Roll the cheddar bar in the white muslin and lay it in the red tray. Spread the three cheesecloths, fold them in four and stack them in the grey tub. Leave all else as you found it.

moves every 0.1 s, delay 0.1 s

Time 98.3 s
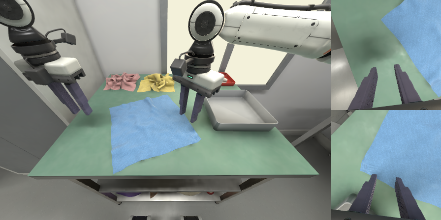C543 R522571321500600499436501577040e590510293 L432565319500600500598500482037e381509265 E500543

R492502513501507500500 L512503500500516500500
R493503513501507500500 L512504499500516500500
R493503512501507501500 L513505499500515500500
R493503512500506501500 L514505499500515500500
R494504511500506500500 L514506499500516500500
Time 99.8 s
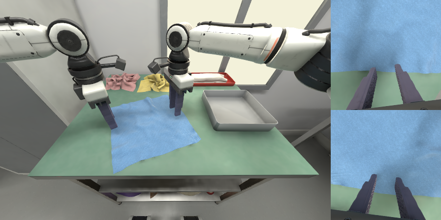C543 R512582338500600499462501592040e576515299 L455579318500600500547500412040e391512278 E500543

R499512504 L510520497500509500500
R499509502 L507515498500506500500
R499507501 L504510499
R499506500 L501507500
R500504500 L500504500
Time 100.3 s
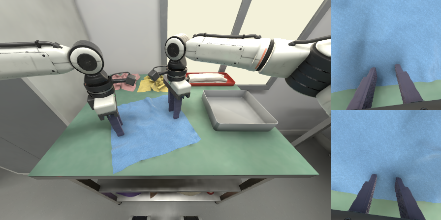C543 R511586339500600500462500592040e575518300 L458586317500600500538500408040e392515280 E500543

hold
hold
R500502500500500500494 L500502500500500500494
hold
hold
hold
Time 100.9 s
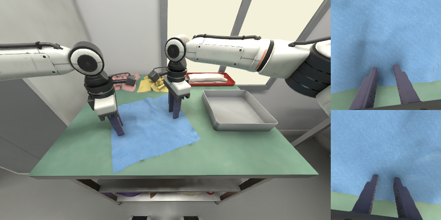C542 R511587339500600500462500592034e575518300 L458587317500600500538500408034e392515281 E500543

hold
hold
R500502500500500500494 L500502500500500500494
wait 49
R500502500500500500494 L499502500500500500494
hold
hold
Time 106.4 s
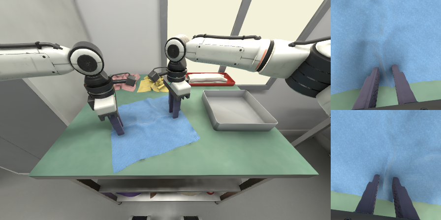C542 R511587339500600500462500592028e575518300 L458587317500600500538500407028e392515281 E500543

hold
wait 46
R501502501500500500494 L499502500500500500494
hold
hold
R500502500
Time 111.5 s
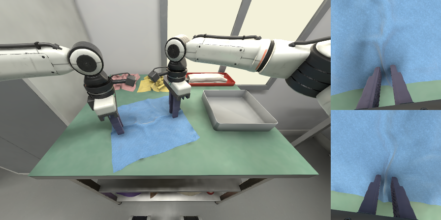C542 R511587339500600500462500592022e576518300 L458587317500600500538500407016e392515280 E500543

hold
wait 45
R500502500500500500494 L500502501500499500494
hold
R500502501500500500494 L499502500500500500494
L499502500499500500497
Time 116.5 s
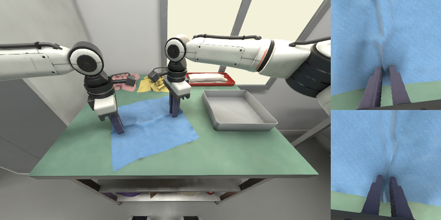C542 R511587339500600500462500592016e576518300 L458587317500600501538500408011e392515281 E500543

hold
R500502500500500500497 L499502500500500500504
hold
R500502500500500500505
hold
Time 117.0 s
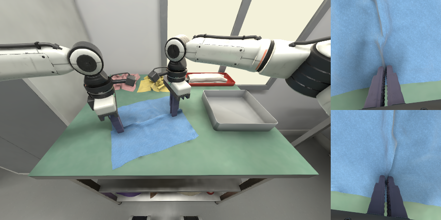C542 R511587339500600500462500592005e575518300 L458587317500600500538500407009e392515280 E500543

hold
hold
hold
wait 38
R501502500499500500497 L500502500500500500497
hold
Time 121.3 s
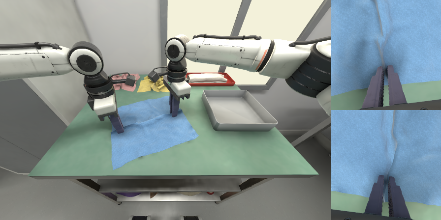C542 R511587339500600500462500592010e576518300 L458587317500600500538500407009e392515280 E500543

R500502501500500500497
L499502500499500500497
R500502500500500500497
hold
hold
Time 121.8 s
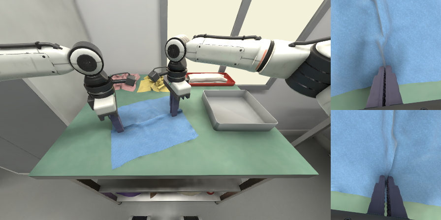C542 R511587339500600500462500592005e575518300 L458587317501600500538500407002e392515281 E500543

hold
L499502500500499500504
hold
R501502500500500500504
hold
hold
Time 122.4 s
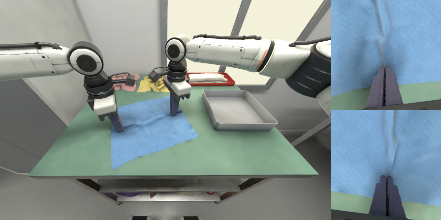C542 R511587339500600500462499592002e576518300 L458587317501600500538500408002e392515280 E500543

hold
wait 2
R500500501e498496500 L499500500
R500494501e498490500 L499495500e501490500
R500486500e499484500 L500486500e501482500
R501478499e500479500 L501477500e501478500
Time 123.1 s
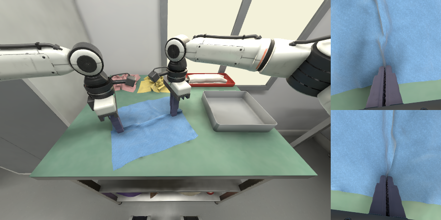C543 R511587339500600500462500592002e575518300 L458587317500600500538500408002e392516280 E500543

R501473500e500476499 L500473500e501477500
R500474500e499477500 L499475500e501478500
R500479500e499480500 L500479500e500479500
R500482500e499482500 L500482500e501481501
R500482500e499482500 L500482500e500482501
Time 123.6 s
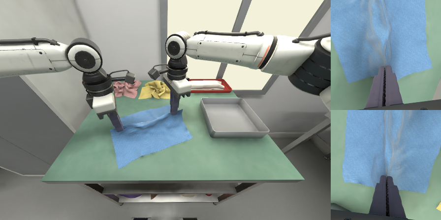C543 R511585339500600500462500592002e576517299 L458585317501600500538500408002e392515280 E500543

R500481500e499481500 L500481500e500481501
R500482500e499481500 L500481500e500480501
R500485500e499482501 L500485500e500481501
R500491500e500487501 L500491500e500486501
hold
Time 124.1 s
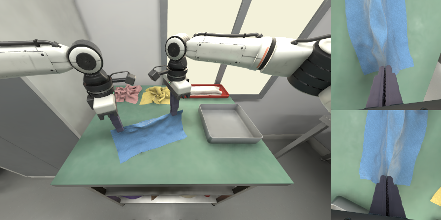C542 R511587339500600500462500592002e576517300 L458587317500600500538500408002e392514280 E500543

hold
hold
hold
hold
hold
hold
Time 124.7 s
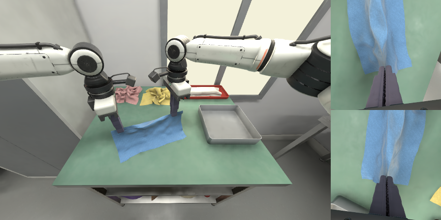C543 R511587339500600500462500592002e576517300 L458587317500600500538500408002e392514280 E500543

R503495500500502500500 L500495503501502501500
R506489501500504500500 L501490507501504501500
R509483502501506500500 L504484512501506501500
R511481503502507500500 L506481516502507501500
R512482503502508500500 L508482519503508501500
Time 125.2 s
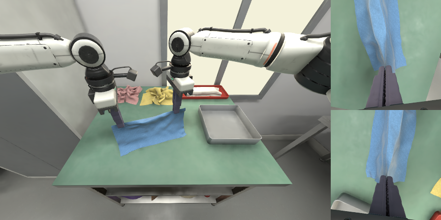C543 R515581340500600502469498595002e579514298 L459581322499600502531502405002e395512282 E500543

R513485503502508501500 L509485520503508501500
R514489504503508501500 L510489521503508501500
R514492506503508500500 L510492521503508501500
R514494506503509500500 L511494523504509500500
R515495507503509500500e511494494 L512495525504509500500
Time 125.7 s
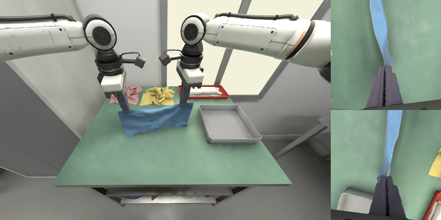C543 R522575342499600507485493599002e585512296 L465575333498600508515508401002e403510287 E500543

R516496507504509501500e513494493 L514496525504509500500e517497508
R515497507505508501500 L514497525505509501500
R513498507504507500500 L512498522505507500500
R510499505503505499500 L509500516504505500500
R505500503501503500500 L504500508
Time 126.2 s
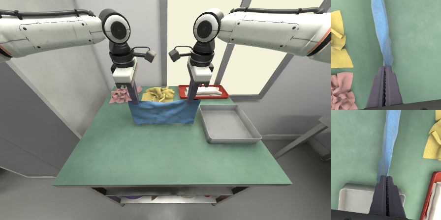C543 R530573346500599515499485599002e591509293 L471573345499599515501515401002e411510291 E500543

hold
R499500500500500500500
L500500500
hold
hold
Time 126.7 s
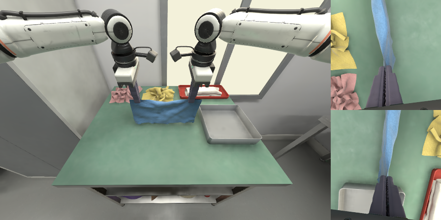C543 R530573346500599515500485599002e591510293 L472573346499599515500515401002e411510291 E500543

hold
hold
hold
hold
hold
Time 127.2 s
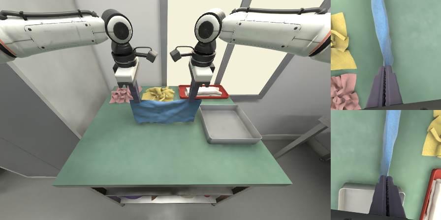C543 R530573346500599515500485599002e591510293 L472573346499599515500515401002e411510291 E500543

hold
hold
R501505496501500500500 L499505497501500500500
R501511492502500500500 L499511492502500500500
R501516487504500500500 L500517486503501500500
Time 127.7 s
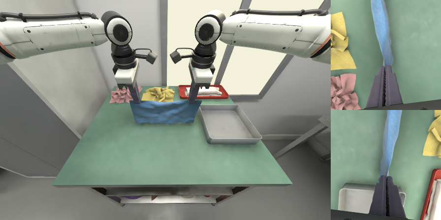C543 R530575345500599516499484599002e592510293 L471575345499599516500516401002e411510291 E500543

R501520483504500500500 L499520483504501500500
R501522481504500500500 L500522481505500499500
R500522481504500500500 L500522481505500499500e488502494
R500522480505501500500 L500522480504500500500e492502496
R500522479505500500500 L500521480505500500500
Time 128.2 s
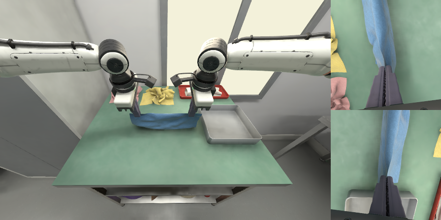C543 R530586336500597524499476597002e599513290 L471586335500597525500525403002e404513288 E500543

R500522480505500500500e507503497 L499522480505500500500
R500521481505500500500 L500522480505500500500
R500521481506500500500 L500522481505500500500
R500522480506500500500 L500522481506500500500
R500521479506500500500 L500521479506500500500
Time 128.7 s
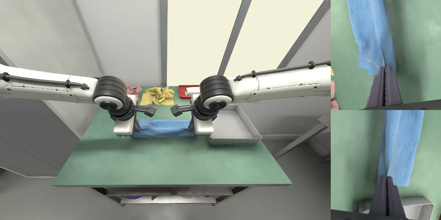C543 R530598325500594535500465594002e602516289 L471598325500594535500535406002e400516287 E500543

R500519478506500500500 L500519478506500500500
R501517477506500500500 L500517477506500500500
R500515476506500500500 L500514477506500500500
R500511480505500500500 L500510479505500500500
R500507485503500500500 L499507485504500501500e508503506
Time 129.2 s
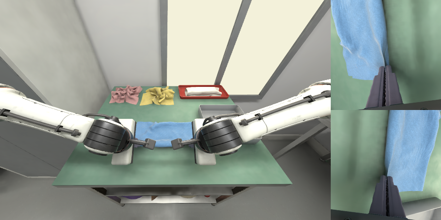C543 R530608312500589547500453589002e600522292 L472608311500589547500547411002e401523289 E500543

R500503492 L499504492
L500501497
hold
R500500500501500500500
hold
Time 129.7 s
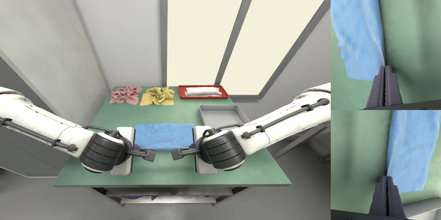C543 R530609309500588547500453588002e599523293 L471609309499588548500548412002e403524290 E500543

hold
R501500500500500499514 L500500500500500500514
R501499500 L500499500
R500499500500500500500
R500499500500500500516 L500499500500500500516
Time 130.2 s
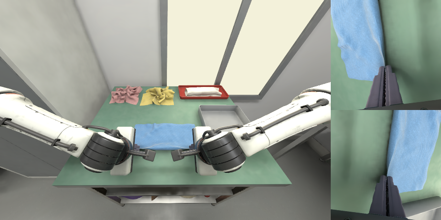C543 R531609309500588548500452588002e599523293 L471609309499588548500548412002e403523290 E500543

R500497498 L500497498
R500493495 L500494495
R500487491497500500500 L500488491498500500500
R500482490494500500500 L500482489494500500500
R500475493491500500500e509479489 L500475493491500500500
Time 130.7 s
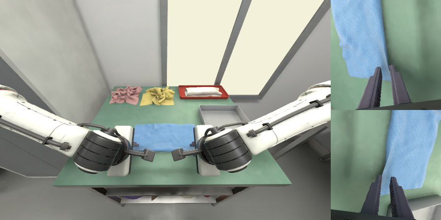C543 R531603306500590544499456590018e600519291 L471604306499590544500544410018e402520289 E500543

R499472497489500500500e509479488 L500472498489500500500
R499481500492500500500e507488492 L500481500492500500500
Re503497498 L500493500
R500500500 L500500500
hold
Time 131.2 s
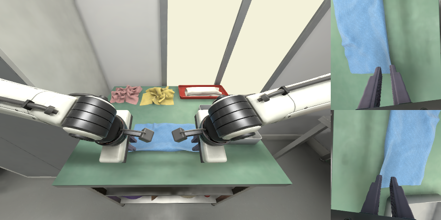C543 R530595305500594534499466594018e603513288 L471595305499594535500535406018e399514285 E500543

R500500500
hold
R499500501500502501500 L498500500
R497499502499504501500 L495499502499499499500
R495499504498506502504 L489497504497497499503
R493498506498509503500 L484496506497495499500
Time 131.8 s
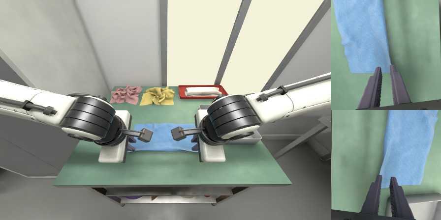C543 R530595306501594534502466594018e602513289 L470595306500594534501534406018e397515285 E500543

R491498508497512503507 L481496507496495499506
R489498508496515503500 L477495509495494499500
R488498509496516504504 L475494510495494499503
R489498509497516504500 L475494510495494499500
R489499509497515504503 L475494509495493499500e484501483
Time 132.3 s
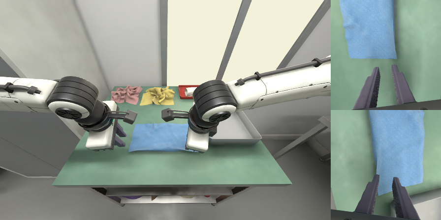C543 R524594310502596527530474592029e596514292 L458592310499597525512525404026e386517275 E500543

R489500509496515504500e489499505 L474494509495493499500e487500484
R489500509496516504504 L475494509495493499505
R489499508497516504500 L475494510495493499500
R489500508497515504503 L477495509495494499500
R489500508496515504500 L479495508496495499500
